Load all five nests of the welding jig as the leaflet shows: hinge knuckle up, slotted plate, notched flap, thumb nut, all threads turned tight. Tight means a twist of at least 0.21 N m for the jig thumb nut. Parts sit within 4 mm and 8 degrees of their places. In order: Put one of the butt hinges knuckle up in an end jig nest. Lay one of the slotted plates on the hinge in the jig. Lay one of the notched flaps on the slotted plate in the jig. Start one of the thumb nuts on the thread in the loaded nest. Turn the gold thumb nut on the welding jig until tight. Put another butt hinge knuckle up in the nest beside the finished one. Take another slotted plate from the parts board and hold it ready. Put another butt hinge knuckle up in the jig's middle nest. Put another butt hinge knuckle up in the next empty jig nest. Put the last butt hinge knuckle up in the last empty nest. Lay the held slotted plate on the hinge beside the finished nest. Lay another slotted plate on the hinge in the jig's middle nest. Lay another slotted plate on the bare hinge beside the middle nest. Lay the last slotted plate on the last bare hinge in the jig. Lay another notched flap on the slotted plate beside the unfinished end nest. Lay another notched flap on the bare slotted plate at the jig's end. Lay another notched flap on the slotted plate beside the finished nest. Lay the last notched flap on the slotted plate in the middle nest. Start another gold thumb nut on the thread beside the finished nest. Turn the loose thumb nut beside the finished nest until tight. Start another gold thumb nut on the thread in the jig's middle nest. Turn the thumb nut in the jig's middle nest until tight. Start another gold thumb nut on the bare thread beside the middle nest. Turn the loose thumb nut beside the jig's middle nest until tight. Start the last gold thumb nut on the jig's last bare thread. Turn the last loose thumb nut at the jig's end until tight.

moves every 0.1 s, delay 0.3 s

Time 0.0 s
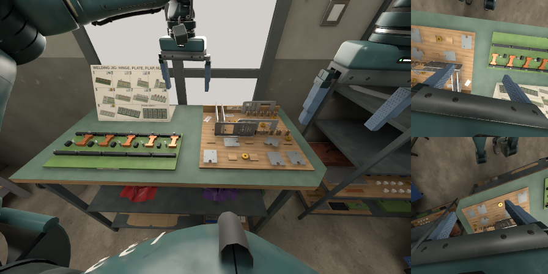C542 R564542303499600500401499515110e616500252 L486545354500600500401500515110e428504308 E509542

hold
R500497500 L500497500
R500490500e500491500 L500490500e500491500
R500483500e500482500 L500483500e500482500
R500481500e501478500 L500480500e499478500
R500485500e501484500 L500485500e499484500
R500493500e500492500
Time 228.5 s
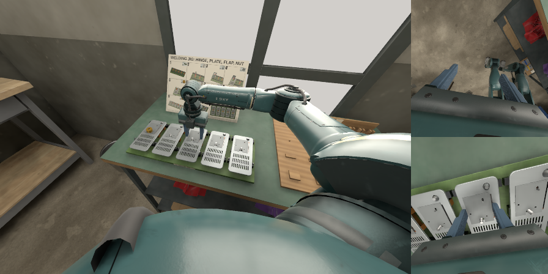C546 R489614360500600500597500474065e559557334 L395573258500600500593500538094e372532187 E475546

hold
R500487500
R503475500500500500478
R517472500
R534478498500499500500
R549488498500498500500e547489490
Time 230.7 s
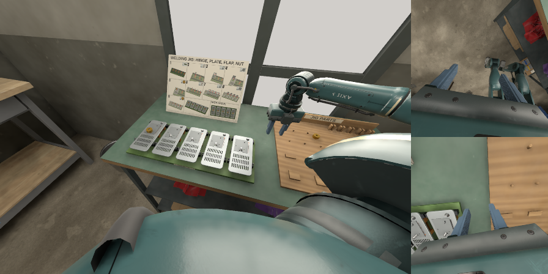C546 R581605354500600500599501487042e620539289 L395573258500600500593499538094e372533187 E475546

R562501496500498499500e505495484
R562501497500498499500e504498486
R561501498500497499500
R561501497500497499500
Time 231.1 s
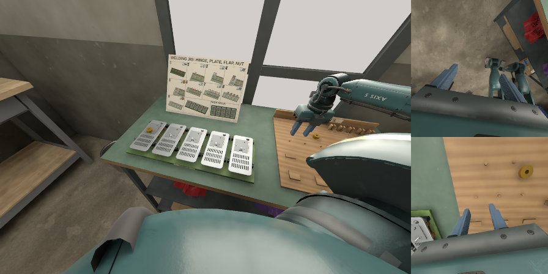C546 R607606352499600500600501490042e624536280 L395573258500600500593499538094e372533187 E475546

R561502497500497499500
R562502497
R561502497500498500500
R558501497500497500500
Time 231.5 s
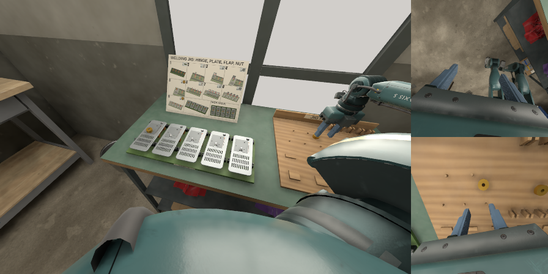C546 R633606351499600500600501494042e624536279 L395573258500600500593500538094e372532187 E475546

R554501497500497499500
R540507498
R523514499
R510513501
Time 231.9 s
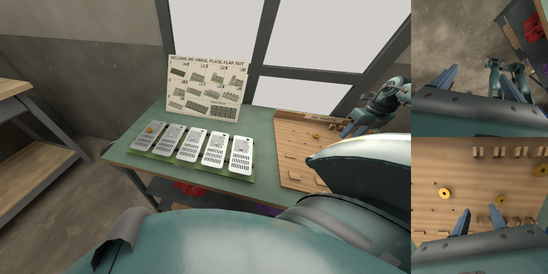C546 R657606349499600500600501497042e622539286 L395573258500600500593499538094e372532187 E475546

hold
hold
hold
R499506497499502500500
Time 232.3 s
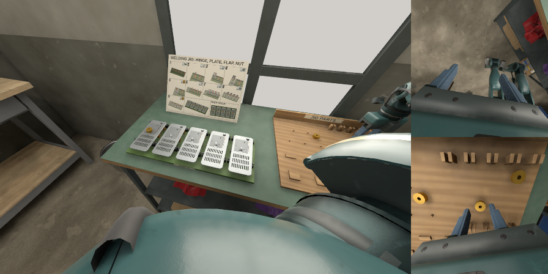C546 R667610348499600500600501498042e619542293 L395573258500600500593500538094e372532187 E475546

R499512495499505500500
R499514496
R500512498500502500500
R500510500
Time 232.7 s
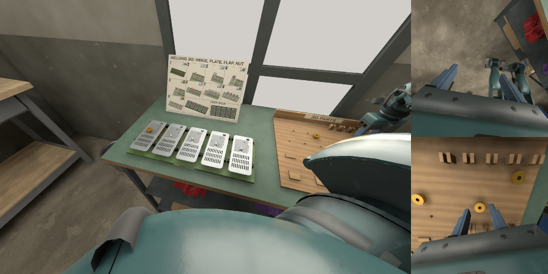C546 R666612348500600500600500496042e619542292 L395573258500600500593500538094e372532187 E475546

R500508500
R500506500
hold
R500501500
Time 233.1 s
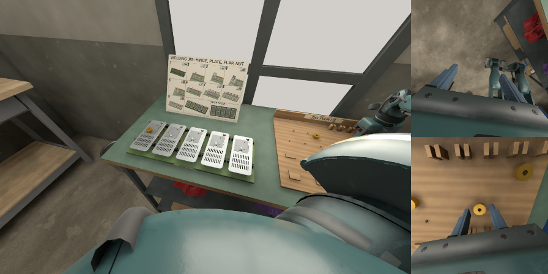C546 R666617347500600500600500493042e618543293 L395573258500600500593500538094e372532187 E475546

hold
R500500500500500500472
hold
hold
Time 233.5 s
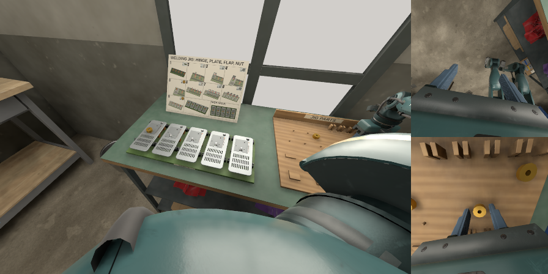C546 R666618347500600500600500493042e618543294 L395573258500600500593500538094e372532187 E475546

hold
hold
hold
hold
